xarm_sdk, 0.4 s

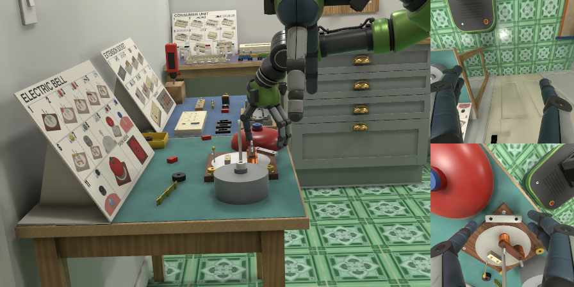R 435 -317 873, -1 1 -100, -78 63 1, 86, tips 0 -52 145, 12 51 147, -12 51 147. L 411 290 1114, 0 0 -100, 17 98 0, 126, tips 0 75 145, 12 -74 147, -12 -74 147. Base. Camera 479 930 1255, 6 -95 -30, -100 -5 -6
right.set_servo_cartesian([434.9, -317.0, 873.1, 179.1, 0.1, -129.1])
right.set_gripper_position(581)
right.move_thumb(0.0, -52.4, 145.3)
right.move_index(11.5, 50.7, 146.7)
right.move_middle(-11.5, 51.2, 146.5)
left.set_servo_cartesian([410.9, 289.6, 1114.4, 179.8, 0.0, 170.0])
left.set_gripper_position(850)
left.move_thumb(0.0, 75.2, 145.4)
left.move_index(11.5, -74.1, 146.5)
left.move_middle(-11.5, -74.1, 146.5)
base.move(0.0, 0.0, 0.0)

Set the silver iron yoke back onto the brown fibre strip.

right.set_servo_cartesian([433.8, -319.3, 871.7, 179.6, 0.0, -127.1])
right.set_gripper_position(583)
right.move_thumb(0.0, -52.6, 145.2)
right.move_index(11.5, 51.1, 146.7)
right.move_middle(-11.5, 50.5, 146.6)
left.set_servo_cartesian([411.0, 289.8, 1114.3, 179.7, 0.0, 170.0])
base.move(0.0, 0.1, 0.0)
